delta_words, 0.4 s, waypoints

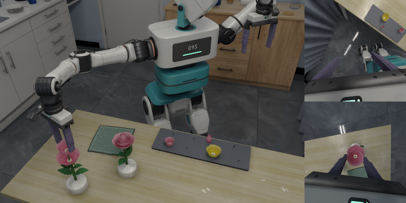R -356 736 747, 0 100 0, -78 0 62, 66. L 467 596 1208, 0 100 0, -94 0 -35, 128. Base. Camera 994, -2 59 80, 100 4 0

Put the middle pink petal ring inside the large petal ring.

R left 3 down 2 near 1 tipaway 0 close 6 L right 0 B500500500
